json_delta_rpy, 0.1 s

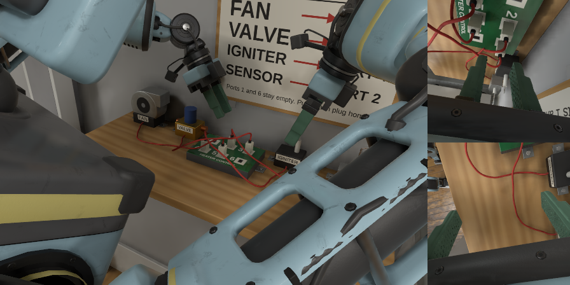R 582 -141 175, -7 31 -95, 97 22 0, 100. L 624 84 124, 13 -54 -83, 97 23 0, 30. Base. Camera 63 -359 433, 67 56 -49, 66 -75 5

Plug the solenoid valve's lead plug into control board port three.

{"left": {"position": {"x": -12.8, "y": 15.8, "z": 8.3}, "rotation": {"roll": 2.6, "pitch": 0.6, "yaw": 0.1}}}
